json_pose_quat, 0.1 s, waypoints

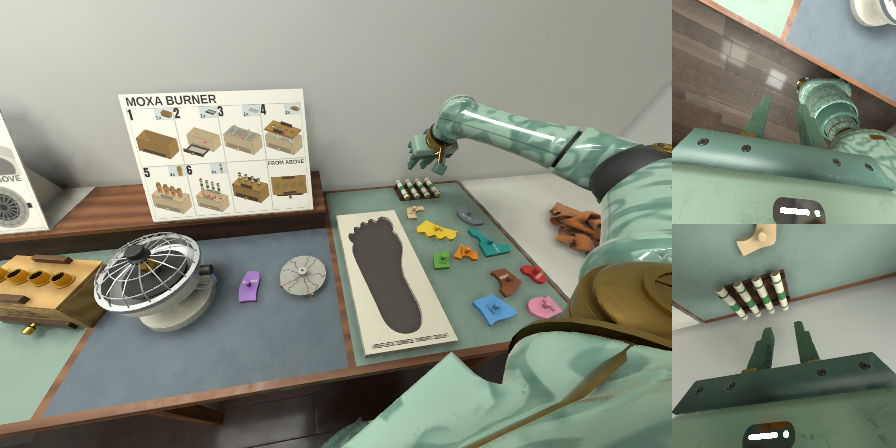R 558 -575 153, 48 -21 -85, 41 91 1, 29. L 385 365 260, 0 2 -100, -20 -98 -2, 38. Base. Head -32 45. Camera 165 -43 506, 61 -37 -70, -52 -85 0
{"right": {"position": [0.558, -0.575, 0.153], "rotation": [0.269, 0.204, 0.940, -0.055], "gripper": 0.029}, "left": {"position": [0.385, 0.365, 0.260], "rotation": [0.008, -0.995, 0.102, 0.001], "gripper": 0.038}, "base": [0.000, 0.000, 0.000], "head": [-0.551, 0.780]}

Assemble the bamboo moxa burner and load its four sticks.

{"right": {"position": [0.560, -0.577, 0.101], "rotation": [0.264, 0.210, 0.940, -0.057]}, "left": {"position": [0.385, 0.365, 0.259]}, "head": [-0.549, 0.780]}
